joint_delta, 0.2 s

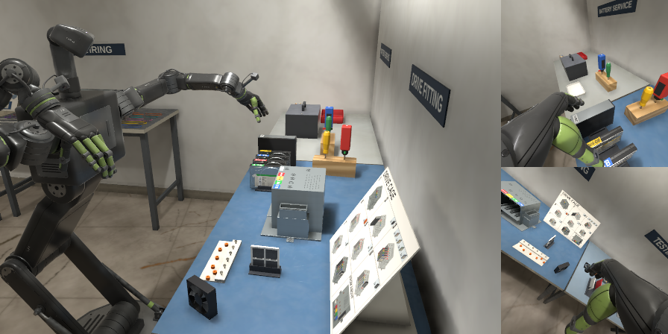R joints 58 102 -15 128 103 -88 34, 310 -366 380, 0 0 -100, 100 0 0, 96, tips 15 -12 123, 21 106 124, 4 106 125, -13 107 122, -28 104 102. L joints 122 76 -119 95 -127 78 -65, 522 560 271, 46 0 -89, -8 -100 -4, 96, tips 15 12 123, 21 -106 124, 4 -106 125, -13 -107 122, -28 -104 102. Torso joints 421. Base. Camera 828 -1040 676, -21 91 -37, 98 21 -3

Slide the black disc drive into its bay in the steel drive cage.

L497501500496500494498495t500490501i500510501m500511500r500511500l500508504 B500500500
